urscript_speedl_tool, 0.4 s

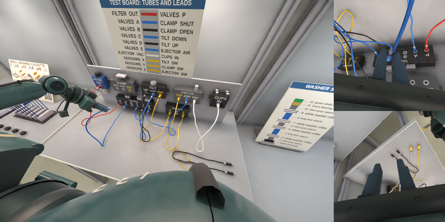R 482 309 29, -28 92 27, -69 1 -73, 28. L -315 388 405, 36 87 34, -67 0 74, 11. Base. Head 15 45. Camera 590, 0 71 71, 100 0 0

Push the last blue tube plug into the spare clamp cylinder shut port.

speedl(in_tool([0.000, 0.000, 0.000, 0.00, 0.00, 0.00]), a=5) # right
rq_move(189) # right
speedl(in_tool([-0.141, 0.202, 0.089, -0.64, -0.22, -1.01]), a=5) # left
rq_move(255) # left
set_base([0.000, 0.000, 0.000])
set_head([0.00, 0.00])
